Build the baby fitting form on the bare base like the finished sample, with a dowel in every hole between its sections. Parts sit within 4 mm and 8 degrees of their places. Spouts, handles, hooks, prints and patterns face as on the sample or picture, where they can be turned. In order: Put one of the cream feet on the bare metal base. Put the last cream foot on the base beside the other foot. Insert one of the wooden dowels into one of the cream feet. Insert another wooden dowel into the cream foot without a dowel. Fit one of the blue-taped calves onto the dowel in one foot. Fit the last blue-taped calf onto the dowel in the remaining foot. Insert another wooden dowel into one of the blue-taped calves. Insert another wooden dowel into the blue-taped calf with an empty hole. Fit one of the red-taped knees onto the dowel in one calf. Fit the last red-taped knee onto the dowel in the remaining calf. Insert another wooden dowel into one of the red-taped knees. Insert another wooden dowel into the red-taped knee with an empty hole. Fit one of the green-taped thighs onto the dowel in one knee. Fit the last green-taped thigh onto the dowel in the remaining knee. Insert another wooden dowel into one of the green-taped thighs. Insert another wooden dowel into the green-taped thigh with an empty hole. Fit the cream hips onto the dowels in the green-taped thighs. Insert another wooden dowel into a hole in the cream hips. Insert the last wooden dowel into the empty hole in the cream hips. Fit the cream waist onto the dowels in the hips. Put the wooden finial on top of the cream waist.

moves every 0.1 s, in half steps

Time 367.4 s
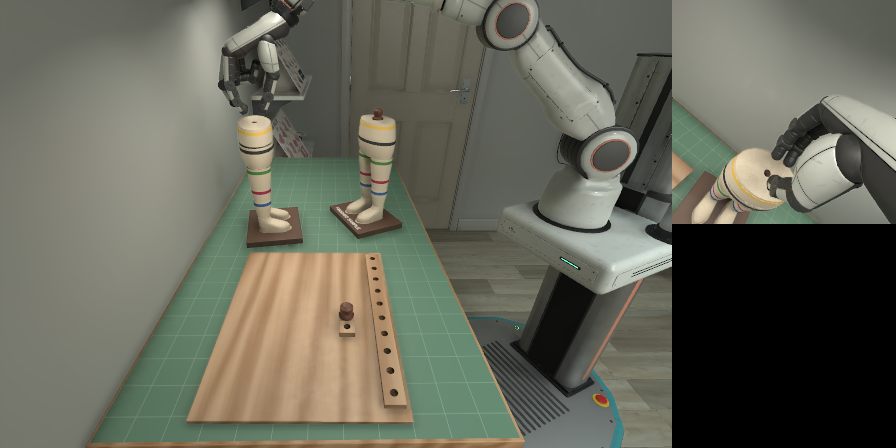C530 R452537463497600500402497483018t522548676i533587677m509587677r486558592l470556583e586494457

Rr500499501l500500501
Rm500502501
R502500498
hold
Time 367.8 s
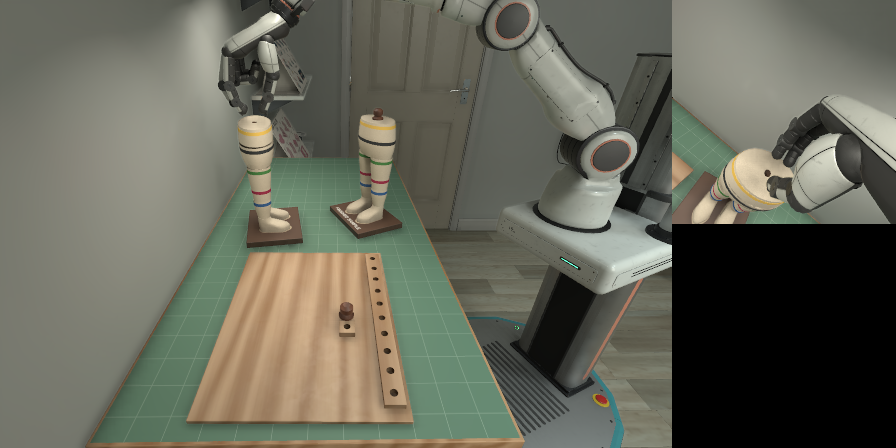C530 R451538463497600500402497483024t521544677i533589678m509589678r486557594l470556585e586494457

hold
R504498498500500498500
hold
R502500498
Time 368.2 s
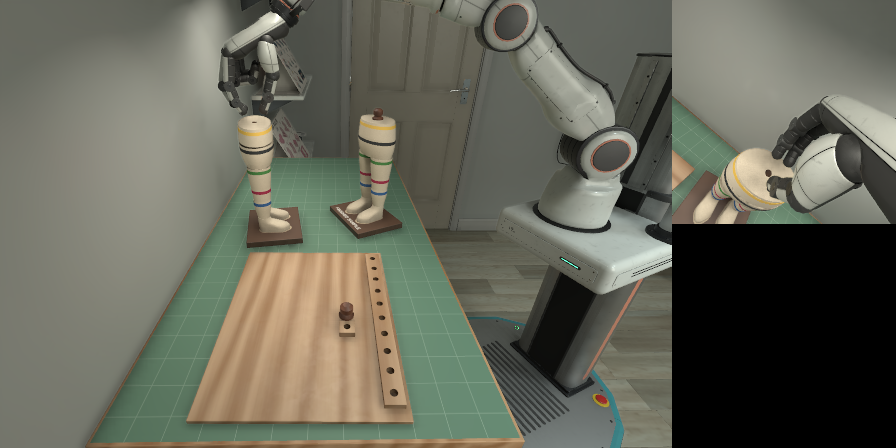C530 R452538463498600500402498483024t521544677i533589678m509589678r486557594l470556585e585495456

R502502498
hold
R504500498
R504500498500500498500
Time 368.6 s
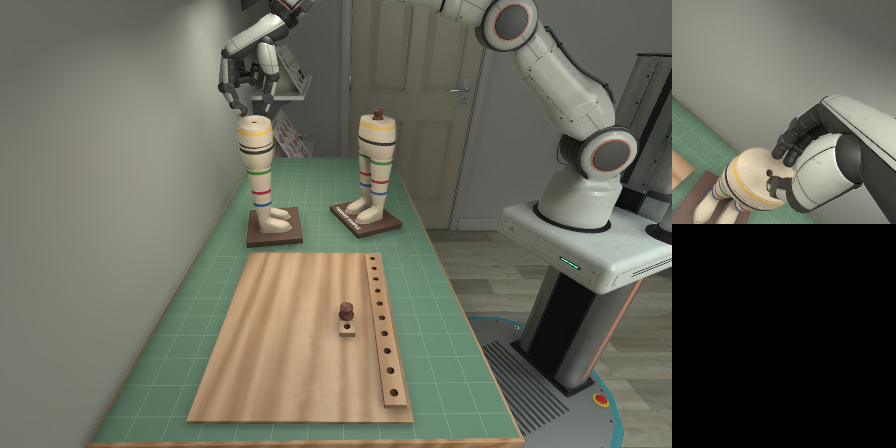C530 R452538463498600500402498483024t521544677i533589678m509589678r486557594l470556585e585494456

hold
R502500500
R502500500
R502500498
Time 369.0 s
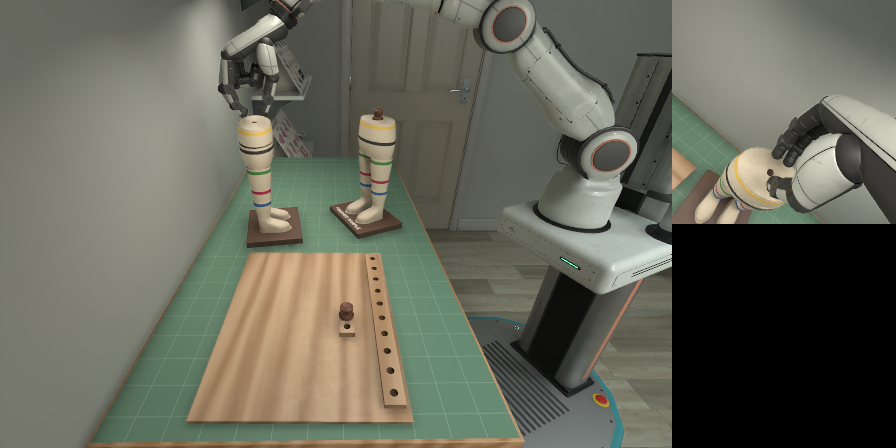C530 R452539463499600500401499483024t521544677i533589678m509589678r486557594l470556585e584495456

hold
R504498498500500498500
R504500498
hold
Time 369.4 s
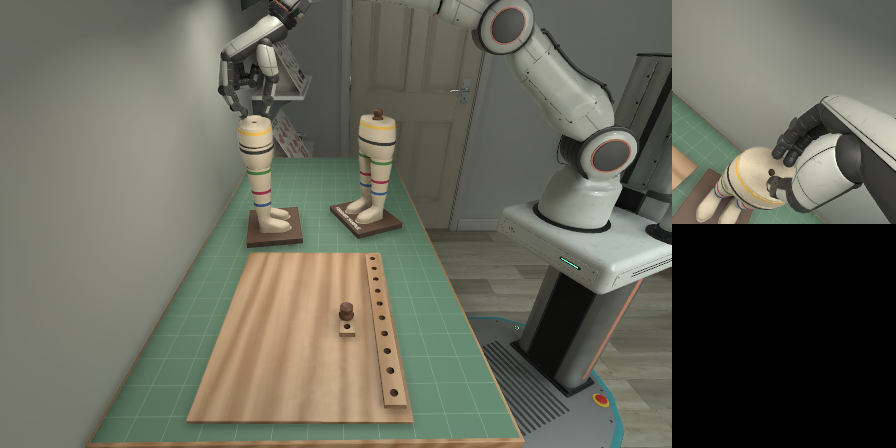C530 R452539462500600500401500483024t521544677i533589678m509589678r486557594l470556585e584496456

hold
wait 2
R502500500
hold
R504504498
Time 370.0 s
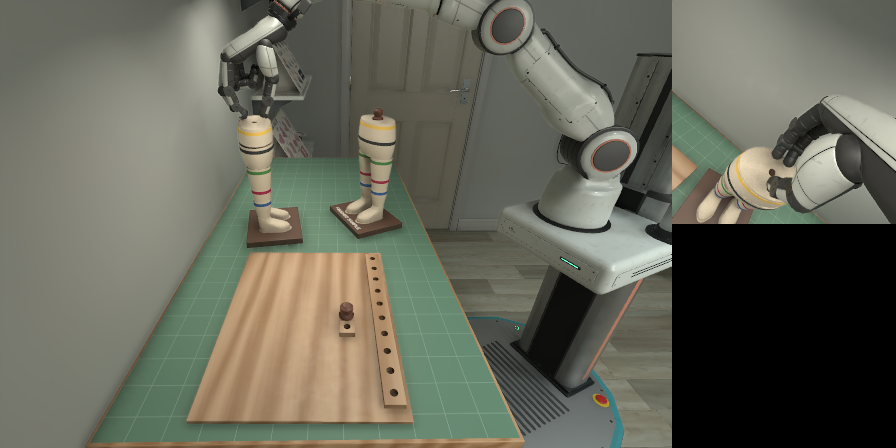C530 R452540462500600500401500483024t521544677i533589678m509589678r486557594l470556585e584496456

R504506498
R502510498
R502516500
R504512500
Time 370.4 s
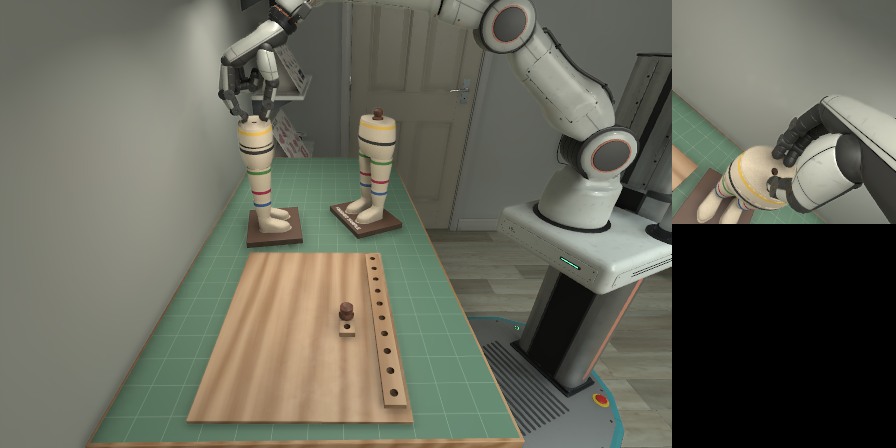C530 R452542462499600500401499483024t521543677i533589678m509588677r486557594l470556585e584495456

hold
R502510500m500501501
Rt500501500
hold
R502514500m500502502
R504518502
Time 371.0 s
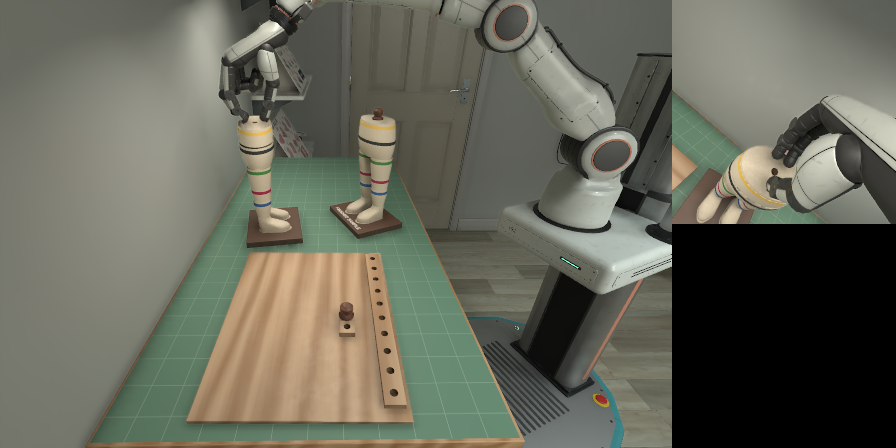C530 R452542462499600500401499483024t522543677i533589678m509588677r486557594l470556585e585495456

R504524502
R504528502
R504534502m500503502
R504538502
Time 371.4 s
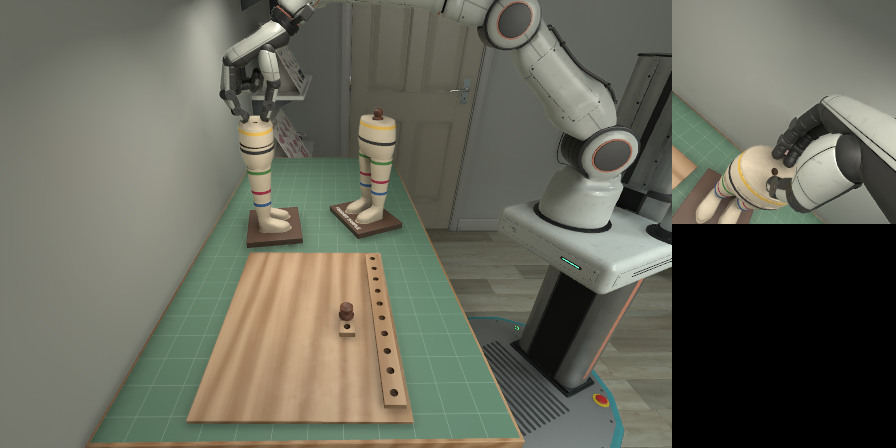C530 R452542462498600500402498483024t522543677i533589678m509588677r486557594l470556585e586494456

R502542502t499502500m500504503
R502548502i501500500
R502552502
R502556502
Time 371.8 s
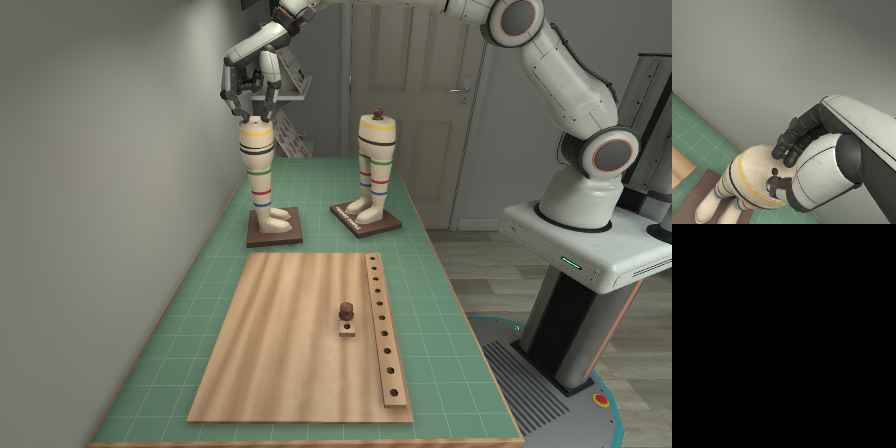C530 R452542462497600500402497483024t522543677i534589678m509588677r486557594l470556585e587493456

R502560502i500500501
R502566502m501504504
R500570502t499502499m501505504
R500574502
